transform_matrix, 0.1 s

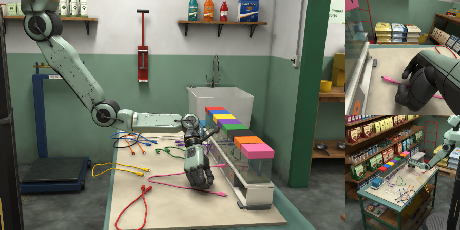R 604 -415 34, 34 -33 -88, -69 -72 0, 6, tips 22 39 128, 24 75 131, 8 52 90, -13 48 80. Base. Camera 31 -1440 595, 37 90 -24, 93 -37 2
matrix: 0.635 -0.695 0.338 0.604 -0.614 -0.719 -0.326 -0.415 0.469 0.000 -0.883 0.034; gripper: 0.006; thumb: 0.022 0.039 0.128; index: 0.024 0.075 0.131; middle: 0.008 0.052 0.090; ring: -0.013 0.048 0.080
base: 0.000 0.000 0.000

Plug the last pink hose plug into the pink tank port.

matrix: 0.639 -0.690 0.341 0.616 -0.609 -0.724 -0.324 -0.435 0.470 0.000 -0.883 0.022; thumb: 0.023 0.039 0.128; index: 0.024 0.076 0.131; middle: 0.008 0.052 0.089
